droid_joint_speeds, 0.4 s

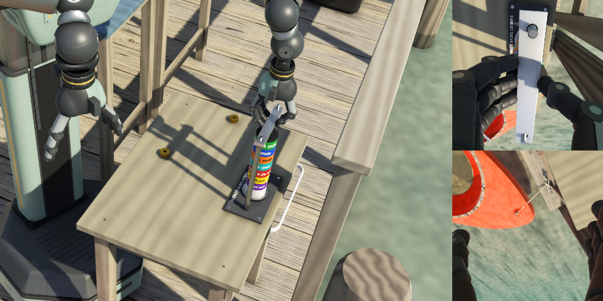R joints -40 141 55 108 -79 35 60, 496 -244 432, 0 0 -100, 0 100 0, 126, tips 0 -75 145, 23 74 147, 0 74 147, -23 74 147. L joints 115 36 -123 91 -71 19 -13, 579 259 273, 0 1 -100, 91 41 1, 19, tips 0 20 144, 23 -18 146, 0 -17 146, -23 -17 145. Torso joints 791. Base. Camera 1297 -751 1334, -46 55 -70, 69 72 11

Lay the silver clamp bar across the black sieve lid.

[0.00, -0.01, 0.00, 0.01, 0.00, 0.00, 0.01, 0.00, 0.000, 0.000, 0.000, 0.000, 0.000, 0.000, 0.000, 0.000, 0.000, 0.000, 0.000, 0.000, 0.00, -0.07, -0.02, -0.03, -0.05, 0.01, 0.01, 0.97, 0.000, 0.000, 0.000, 0.000, 0.000, 0.000, 0.000, 0.000, 0.000, 0.000, 0.000, 0.000, 0.000, 0.000, 0.000, 0.000]
